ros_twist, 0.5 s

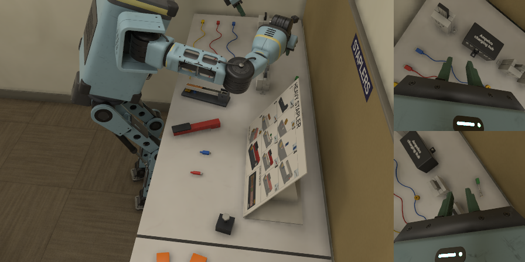R 642 -125 166, 34 40 -85, 75 -66 -1, 29. L 568 239 164, 51 1 -86, 3 -100 1, 33. Base. Camera -9 -1381 1087, 15 68 -72, 98 -21 0

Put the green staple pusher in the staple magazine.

right_twist: {linear: {x: 0.126, y: -0.034, z: -0.170}, angular: {x: 0.42, y: -0.34, z: 0.11}}
right_gripper: {position: 0.029}
left_twist: {linear: {x: 0.000, y: 0.000, z: 0.000}, angular: {x: 0.00, y: 0.00, z: 0.00}}
left_gripper: {position: 0.033}
cmd_vel: {linear: {x: 0.000, y: 0.000}, angular: {z: 0.000}}
